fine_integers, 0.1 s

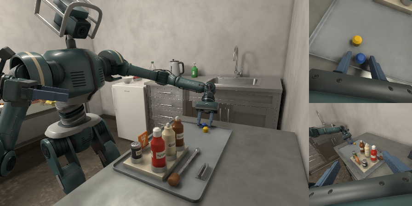R 350 -266 290, 54 79 -29, 84 -54 7, 110. L 575 303 23, 7 -67 -74, -99 -10 0, 45. Base. Camera 832 -538 390, -53 80 -27, 84 54 -6
35033,-26593,29039,-18843,-10912,-14539,11000,57458,30313,2278,18933,-17119,7337,4548,0,0,0

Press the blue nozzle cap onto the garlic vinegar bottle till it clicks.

35032,-26592,29037,-18842,-10911,-14539,11000,57534,30378,2279,18938,-17116,7339,1648,-12,-1,1
